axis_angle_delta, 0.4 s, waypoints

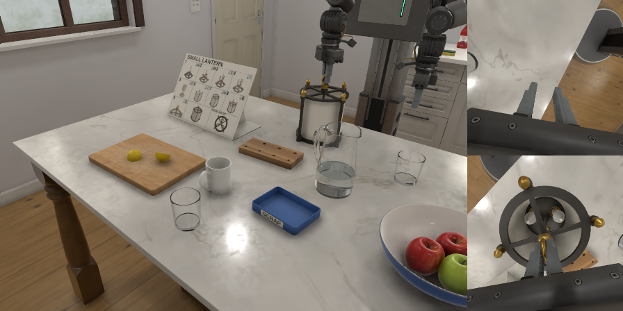R 567 -22 239, 0 0 -100, 46 89 0, 7. L 448 283 181, -1 0 -100, -99 -13 1, 28. Base. Camera 1783 542 622, -67 -57 -48, -65 76 0

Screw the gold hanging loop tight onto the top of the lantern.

right position: -0.5 -0.7 -0.3; rotation: -0.49 0.55 0.68 0.7; gripper: 0.0
left position: 0.0 -0.1 0.0; rotation: 0.91 -0.41 0.04 0.1
base: 0.0 0.0 0.0
